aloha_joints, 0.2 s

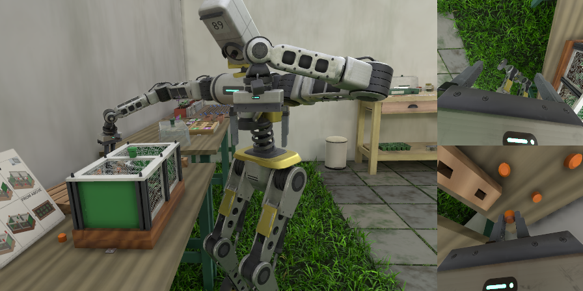R joints 82 80 -104 65 -94 63 -117, 385 -652 75, 6 -22 -97, 96 28 0, 21. L joints 114 80 -94 115 -78 106 -113, 350 361 292, 0 0 -100, 50 -87 0, 110. Torso joints 397. Base. Camera 873 867 457, -60 -76 -23, -78 63 -5
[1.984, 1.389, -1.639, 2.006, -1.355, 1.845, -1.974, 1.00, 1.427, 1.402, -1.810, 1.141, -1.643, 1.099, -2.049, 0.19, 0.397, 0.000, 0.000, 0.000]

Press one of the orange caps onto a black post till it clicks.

[1.984, 1.389, -1.639, 2.006, -1.355, 1.845, -1.974, 1.00, 1.494, 1.458, -1.765, 1.354, -1.732, 1.219, -1.923, 0.00, 0.397, 0.000, 0.000, 0.000]
